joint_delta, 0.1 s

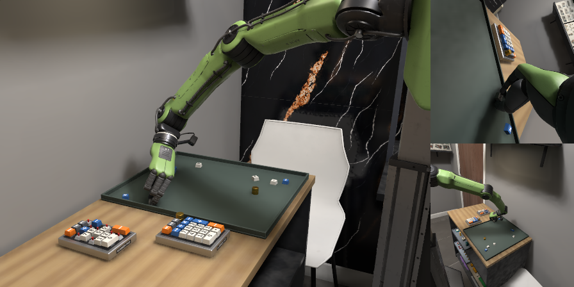R joints -54 69 50 56 15, 163 -640 21, 32 -26 -91, 64 77 1, 12, tips 15 28 124, 15 66 126, 6 44 74, -10 41 66. Torso joints 740. Base. Camera 886 102 500, -76 -57 -31, -60 80 1

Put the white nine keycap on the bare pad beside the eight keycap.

R501500499501500492t500504500i501495500m500500499r500500499 B500500500
